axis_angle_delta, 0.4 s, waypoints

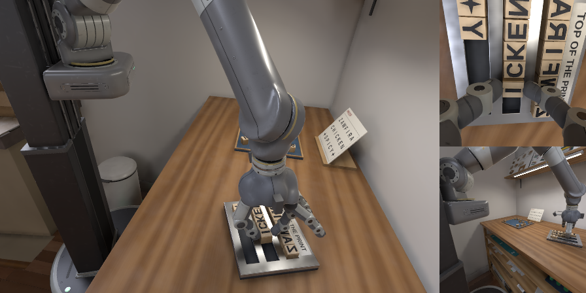R 473 -485 51, 12 -1 -99, 99 -6 12, 22, tips 0 -24 176, 30 110 168, 0 22 178, -30 111 168. Base. Camera 282 -809 484, 19 83 -53, 98 -20 5

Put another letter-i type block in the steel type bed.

position: 0.0 0.2 -0.2; gripper: 0.7; thumb: 0.0 0.3 -0.1; index: 0.0 0.0 0.0; middle: 0.0 -0.5 -0.1; ring: 0.0 0.0 0.0
base: 0.0 0.0 0.0
